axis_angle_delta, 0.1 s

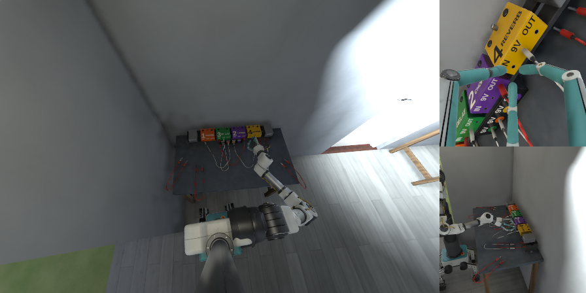R 621 -377 131, 87 -1 -50, -50 1 -87, 24, tips 0 -18 199, 16 9 199, -16 9 199. Base. Camera 39 -19 1188, 47 -7 -88, -15 -99 0

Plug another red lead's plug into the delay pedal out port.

position: -0.4 -6.1 -0.1; rotation: -0.01 0.72 -0.69 3.6; gripper: 2.4; index: 0.0 0.1 0.0; middle: 0.0 0.0 0.0
base: 0.0 0.0 0.0
